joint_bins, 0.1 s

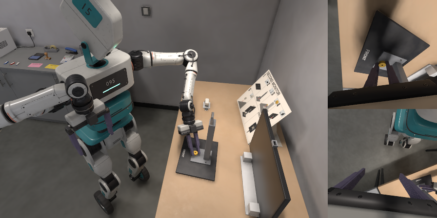R joints 130 55 -97 121 -57 100 -113, 330 -220 341, 0 0 -100, 0 100 0, 128. L joints 88 54 -117 110 49 -38 51, 525 202 40, 49 -24 -84, 44 90 0, 26. Torso joints 390. Base. Camera 911 -429 965, -53 55 -65, 73 68 -2

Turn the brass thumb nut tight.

128 128 128 128 128 128 128 255 136 127 118 120 162 143 82 0 128 128 128 128
